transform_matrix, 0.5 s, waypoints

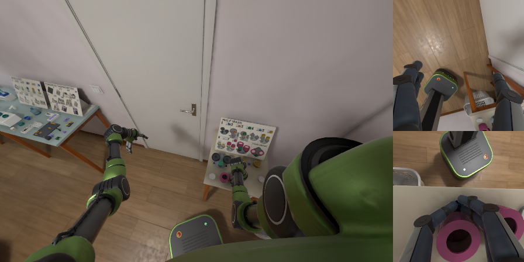R 292 -381 819, -20 27 -94, 43 89 17, 2, tips 0 -10 145, 12 7 147, -12 11 147. L 717 222 1031, 5 0 -100, 55 -84 3, 126, tips 0 75 145, 12 -74 147, -12 -74 147. Base. Camera 106 -23 1833, 59 -19 -79, -30 -95 0
right matrix: -0.879 0.432 -0.201 0.292 0.373 0.886 0.274 -0.381 0.296 0.166 -0.941 0.819; gripper: 0.002; thumb: 0.000 -0.010 0.145; index: 0.012 0.007 0.147; middle: -0.012 0.011 0.147
left matrix: 0.836 0.546 0.046 0.717 0.547 -0.837 -0.002 0.222 0.038 0.027 -0.999 1.031; gripper: 0.126; thumb: 0.000 0.075 0.145; index: 0.012 -0.074 0.147; middle: -0.012 -0.074 0.147
base: 0.000 0.000 0.000

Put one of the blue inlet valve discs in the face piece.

right matrix: -0.879 0.432 -0.201 0.290 0.372 0.886 0.277 -0.379 0.298 0.168 -0.940 0.828; gripper: 0.001; index: 0.012 0.008 0.147; middle: -0.012 0.009 0.146
left matrix: 0.836 0.546 0.046 0.717 0.547 -0.837 -0.002 0.221 0.037 0.027 -0.999 1.031
